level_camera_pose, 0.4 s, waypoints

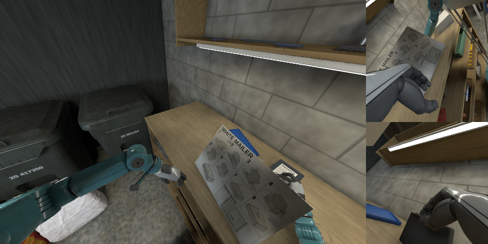R 487 595 320, 3 45 89, 33 -85 41, 2, tips 15 38 124, 21 52 126, 4 58 125. L -42 538 268, 6 99 15, -100 5 6, 37, tips 15 -21 125, 21 -73 125, 4 -73 126. Base. Head 11 37. Camera 674, 0 61 80, 100 0 0
R622649330503545589533415541002t500500500i500500500m500500500 L490634317506599515400505506037t500500500i500500500m500500500 B500500500 E500500

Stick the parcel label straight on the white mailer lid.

R622649330503545589533415542000t503525488i498480490m500491496 Li500501500 E500501
